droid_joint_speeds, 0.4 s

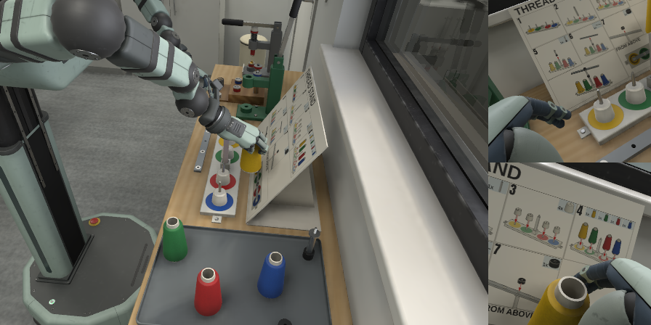R joints 113 26 44 109 30 37 14, 568 -93 931, 24 45 -86, 92 -38 5, 39, tips 12 13 104, 20 64 105, 5 65 105, -9 36 47. L joints 122 87 19 134 4 20 -65, 381 223 880, 6 -50 -86, -100 1 -7, 81, tips 13 11 103, 20 -89 104, 5 -89 105, -8 -34 56. Torso joints 756. Base. Camera 559 -787 1430, -1 78 -62, 100 6 7

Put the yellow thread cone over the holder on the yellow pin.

[-0.06, -0.34, 0.16, -0.21, -0.43, -0.44, -0.65, 0.70, 0.000, 0.000, 0.000, 0.000, 0.000, 0.000, 0.000, 0.000, 0.000, 0.000, 0.000, 0.000, 0.02, 0.02, 0.01, 0.01, 0.03, 0.00, 0.00, 0.00, 0.000, 0.000, 0.000, 0.000, 0.000, 0.000, 0.000, 0.000, 0.000, 0.000, 0.000, 0.000, -0.003, 0.000, 0.000, 0.000]
